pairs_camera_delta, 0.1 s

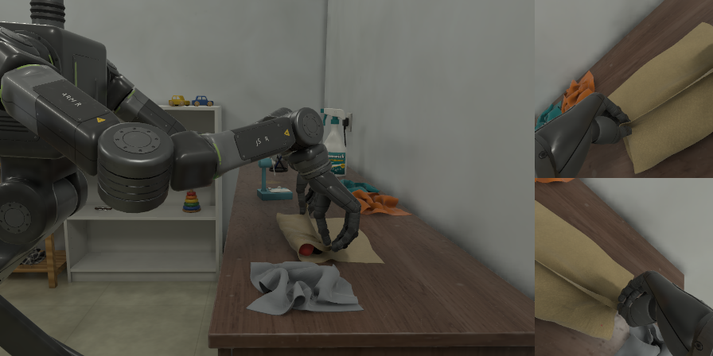R 117 120 821, -19 97 17, 98 18 8, 0, tips 16 44 121, 21 61 125, 4 56 125, -13 55 121, -27 56 109. L 95 79 1080, -19 97 17, -98 -18 -7, 0, tips 15 -42 125, 22 -55 127, 3 -48 126, -13 -47 122, -27 -49 110. Base. Camera 1108, 1 -98 -18

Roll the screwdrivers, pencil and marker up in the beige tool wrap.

R: position x=+2 y=+11 z=+2 rotation rx=-0.2 ry=-0.1 rz=+0.9 thumb thumb_x=+1 thumb_y=+11 thumb_z=-5 index index_x=+0 index_y=-8 index_z=-3 middle middle_x=+1 middle_y=-4 middle_z=-2 ring ring_x=+0 ring_y=+0 ring_z=+0 little little_x=+0 little_y=+0 little_z=+0 | L: position x=+1 y=+8 z=+2 rotation rx=-0.2 ry=-0.2 rz=+1.2 thumb thumb_x=+1 thumb_y=-22 thumb_z=-9 index index_x=-2 index_y=+15 index_z=-6 middle middle_x=+1 middle_y=+7 middle_z=-4 ring ring_x=+0 ring_y=-1 ring_z=+0 little little_x=+0 little_y=+0 little_z=+0 | base forward=+0 left=+0 turn_left=+0.0
